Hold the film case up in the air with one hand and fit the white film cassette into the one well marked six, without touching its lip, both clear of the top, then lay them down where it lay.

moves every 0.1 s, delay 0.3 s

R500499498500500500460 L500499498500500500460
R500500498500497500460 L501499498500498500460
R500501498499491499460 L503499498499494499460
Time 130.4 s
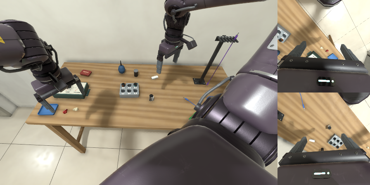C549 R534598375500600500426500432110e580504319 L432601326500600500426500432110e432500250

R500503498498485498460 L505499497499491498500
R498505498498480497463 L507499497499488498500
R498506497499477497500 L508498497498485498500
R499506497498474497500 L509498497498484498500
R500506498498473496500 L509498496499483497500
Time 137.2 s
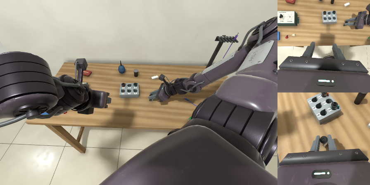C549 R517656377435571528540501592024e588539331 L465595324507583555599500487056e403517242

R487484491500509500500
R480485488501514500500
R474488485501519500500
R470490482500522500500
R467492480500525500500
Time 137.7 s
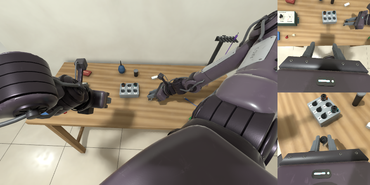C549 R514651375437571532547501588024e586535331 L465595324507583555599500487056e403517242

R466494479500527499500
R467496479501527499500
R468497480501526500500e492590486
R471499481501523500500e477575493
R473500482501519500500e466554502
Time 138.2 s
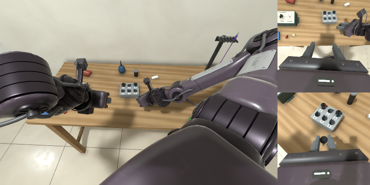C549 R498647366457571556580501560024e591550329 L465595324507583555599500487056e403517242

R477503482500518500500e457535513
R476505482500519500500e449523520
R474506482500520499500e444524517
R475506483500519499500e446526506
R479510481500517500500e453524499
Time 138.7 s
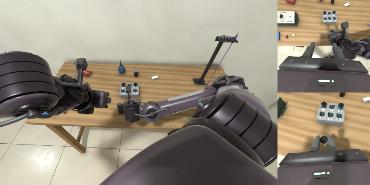C549 R482647356483571568597501523024e578585328 L465595325507583555599500487056e403517242

R484509486501513500500e464517497
R488511490500509500500
R493510494500506500500
R497508496
R499504498
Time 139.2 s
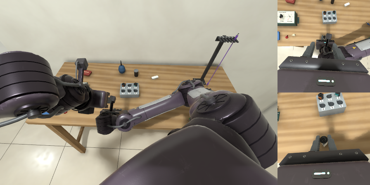C549 R470652347507571570600500490024e552596332 L466595325507583555599500487056e404517243

R500501499
hold
hold
hold
R500500499500501500518
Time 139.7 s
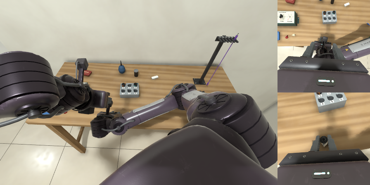C549 R468656346511571570599500485024e547599331 L466595325507583555599500487056e404517243

hold
hold
hold
hold
hold
R501497499500499500500
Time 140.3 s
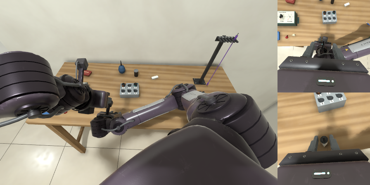C549 R468656346511571570599500484042e547599331 L466595325507583555599500487056e404517243

R502490499501497500500
R503483501501495501514
R506479508501489501500
R510480515501482501540
R514484521502478502540
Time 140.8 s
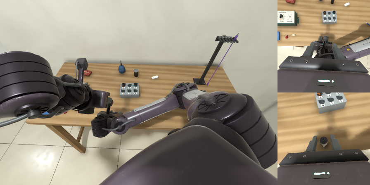C549 R469653346509571570599500487042e548598331 L466595325507583555599500487056e404517243

R516487523502475502540
R515490524503474502540
R515492525503474503530e550469485
R515493525503474503500e541458491
R515496523502474502500 L499500499
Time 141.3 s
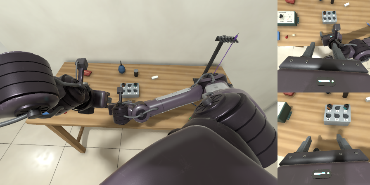C549 R475645356480569570597503525088e570587332 L466595325507583555599500487056e404517242

R515497523502474502500 L500507502
R516498523502474502500 L501517505
R516498524502474502500 L501526508
R517499524502474502500 L502531511
R517500523502474503500 L502537514e507520518
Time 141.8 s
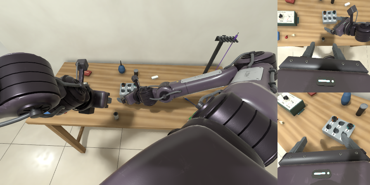C549 R483642371446564554573504568110e589562329 L465597326507583555599500487056e403518243

R517501522502474503500 L502542515e509522519
R517502521502475502500 L502544515
R515503519502477502500 L502544515
R512503515501480502500 L501541515501499499500
R511504512501484501500 L501537514
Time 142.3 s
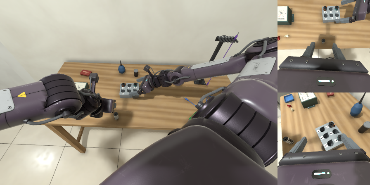C549 R493643384424560524532502595110e591551329 L466617333507583555599500487056e406528252

R508505509501488501500 L502532511
R504506505501491501500 L502526509
R501504501 L501520507
R500500499500499500500 L500515504
L500508501
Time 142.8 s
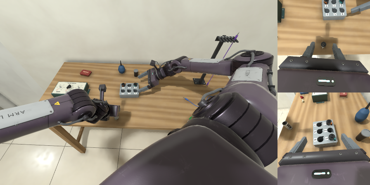C549 R499646392418557500501500600110e587563330 L467639341507583555599499488056e411542259

hold
hold
hold
hold
hold
hold
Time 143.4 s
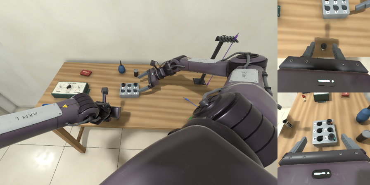C549 R499647393418557498498500600110e585566331 L467644343507583556599499488056e414548261

R501499498 L500498499
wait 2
R500499498
L500500499
R497503498 L500504499500502500500
R494509498500499499500 L501509499500503501500
R492516497 L501514500500503501500
R491521498 L502517501
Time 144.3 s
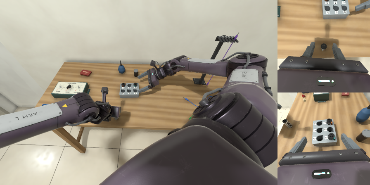C549 R499647393418557498498500600110e585566331 L468644344508583556599499487056e414547261

R493522497 L501517501e508509505
R494518498 L501514500e507508504
R496514498 L501510500e504510502
R496509498 L500507500e501511500
R498504499 L499503499e501507500
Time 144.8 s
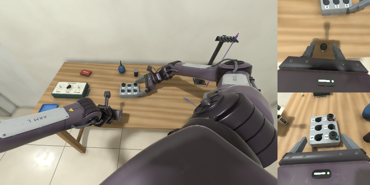C549 R495658392418558497497501600110e580573332 L468653345509583555599500484056e416552262

L499500499500500500500e501504500
hold
hold
R501499498500500500460 L500499498500500500460
R500499498500500500460 L500499498500500500460
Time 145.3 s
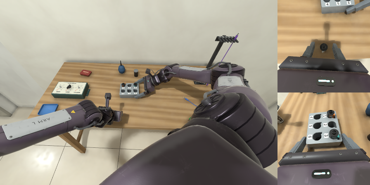C549 R493662392418558497497500600110e577577333 L468656345509583555599500484056e417555262

R500499498501500500460 L500499499500500500460
R500498498501500500460
R501499498500500500490
R500499498500500500490 L500499498500500500460
R500499498500500500490
hold
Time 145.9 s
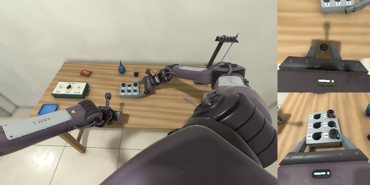C549 R494662392418558498497500600100e577577333 L468656345509583555599500484033e417555262

R500498499 L500499499
R500493498 L500492499500501500500
R499487496500499500500 L500482498500502500500
R496479491501497500500 L500471497501505500500
R492474485500495500500 L501463497501510500500
R488472476500492500500 L502459496500517499500
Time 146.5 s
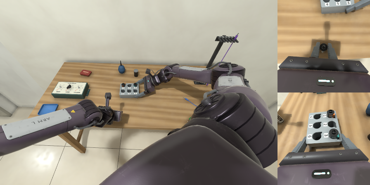C549 R494661392418558497497501600100e578576333 L468655345509583554599500483024e416555262

R484473469500490500500 L503459495500522499500
R483476466499489500500 L502463494500524499500
R483479465499489500500 L502469494500525499500
R483483465500489500500 L502473494500525499500
R483485466500489500500 L502476493500525499500
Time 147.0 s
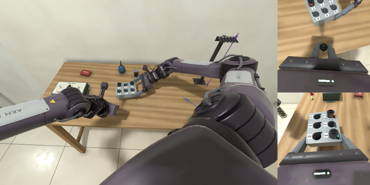C549 R488649383420559488486500599100e582568333 L469636344523583551592500460024e410541258

R483486466499488500500 L501478493501525499500
R483487465499488500500 L501481492500525499500
R484488465499489500500 L501483492500524499500
R484489466500489500500 L501484492500524499500
R484489467500489500500 L500486492500524499500
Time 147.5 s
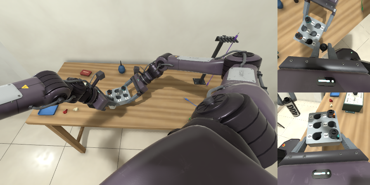C549 R479640364425559471465502594100e582566334 L470621341545582535563499422024e407532253

R485490469499490499500 L500488493500523499500
R487492473499491499500 L500492493500519499500
R489494477500493500500 L500495494500516499500
R492495481500494501500 L500498495501513500500
R495496487500496501500 L500501495501509500500
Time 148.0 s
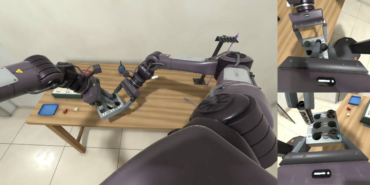C549 R470635347433560456447503584100e578568336 L470613337557581511522498402024e413527256

R497497492499498500500 L500502496500505500500
hold
hold
hold
hold
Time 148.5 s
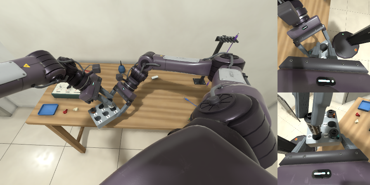C549 R467633339438560449439504579100e574570337 L470613336559581499500499400024e417526259

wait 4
L501503497
L502507497
L502508498
L501507499
L500506498
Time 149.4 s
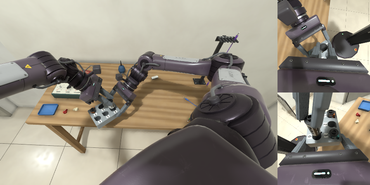C549 R466633339438560449439504579100e574570337 L471614335559581499500499400024e417527259

L500504498
L500502498
hold
hold
hold
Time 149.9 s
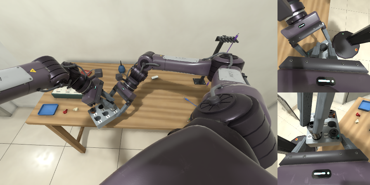C549 R466633339438560449439504579100e574570337 L471618335559581499500499400024e418529260

L500500498500501499500
L501502499
L501504499
L500504498500501500500
L500507498
L500508498
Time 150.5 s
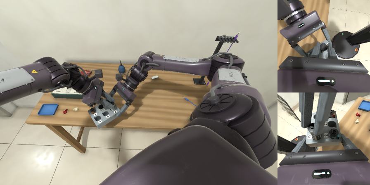C549 R467633339438560449439504579100e574570337 L471619335560580498499498400024e418530260

L501508498
L500508498
L500507498
L501505498
L501504498
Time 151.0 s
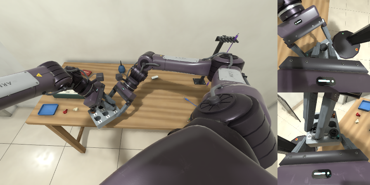C549 R466633339438560449439504579100e574570337 L471623335560580498499498400024e418532261

L500503498
L500501498
hold
hold
L500500498500500500510
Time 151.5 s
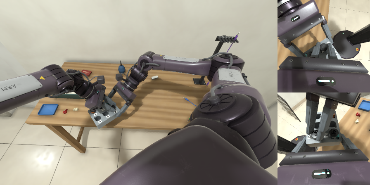C549 R466633339438560449439504579100e574570337 L471626335560580498499498400024e419534262

hold
hold
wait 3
L499494499
L497486499
L494477498
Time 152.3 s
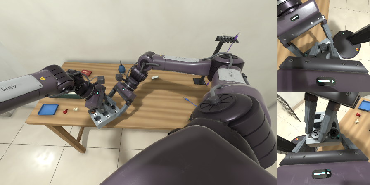C549 R466633339438560449439504579100e574570337 L471626335560580498499498400034e419534262

L492472498
R502499501500501500500 L490469499
R505500508501503500500 L490470498
R508501515501506501500 L490473498500500500522
R512502521500508501500 L491478499
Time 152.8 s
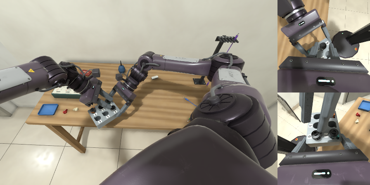C549 R467633339438560449439504579100e574570337 L469616335560580498499498400034e417529260

R515503526500509501500 L494485499
R517504532500511501500
R519505537501513501500
R521507540501514501500
R522508541501515501500
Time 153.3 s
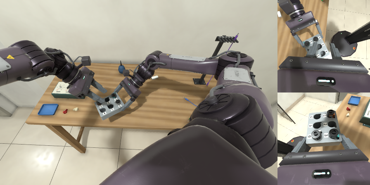C549 R472635350431559458450503587100e578568336 L464605336560580498499498400049e416522256

R522510542501515501500
R521513541501514501500
R521516538501513501500
R519520533501512501500
R515523528500511501500
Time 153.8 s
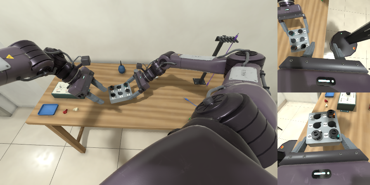C549 R484640374422559479475501597100e583564333 L464605335560580498499498400056e416522256

R512524520500508501500
R508523514501505500500
R505521508501503500500
R503518504500502500500
R502514501
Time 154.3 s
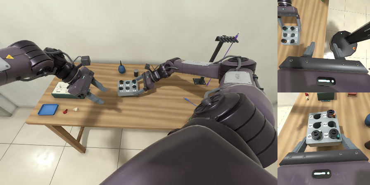C549 R492653390418557494494501600100e581570333 L464605335560580498499498400056e416522256

R500509499501501500500
R500505498
hold
hold
hold
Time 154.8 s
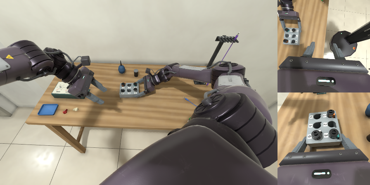C549 R494661392419558497497500600100e577576333 L464605335560580498499498400056e416522256

R500499499500500500510
hold
hold
L500499498
R501497498
R503490498
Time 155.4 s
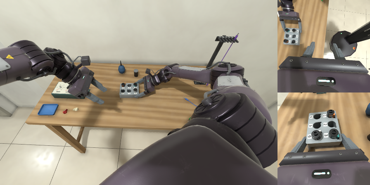C549 R493662393418558497497500600110e577576333 L464605335560580498499498400056e416522256

R505481498
R508473498
R511468498
R512466499
R512468498
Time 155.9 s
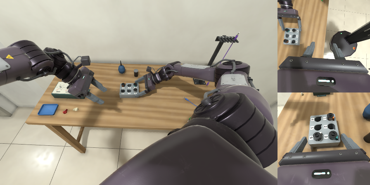C549 R495656392418558497497500600110e579574333 L464605335560580498499498400056e416522256

R510472499
R508478498
R504487498
R501495498
hold
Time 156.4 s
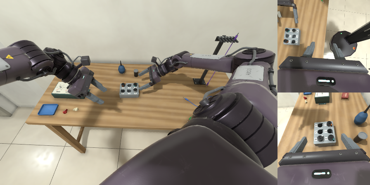C549 R501640393418558497497500600110e587561331 L464605335560580498499498400056e416522256

hold
hold
hold
hold
hold
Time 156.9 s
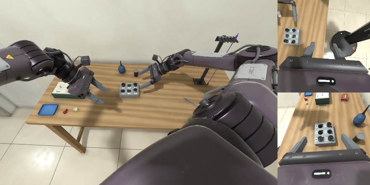C549 R502639393418558497497500600110e588559330 L464605335560580498499498400056e416522256

hold
hold
hold
hold
hold
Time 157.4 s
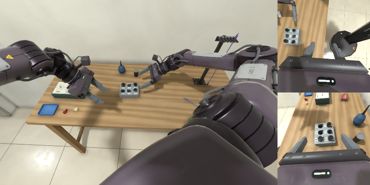C549 R501639393418558497497500600110e588559330 L464605335560580498499498400056e416522256

done
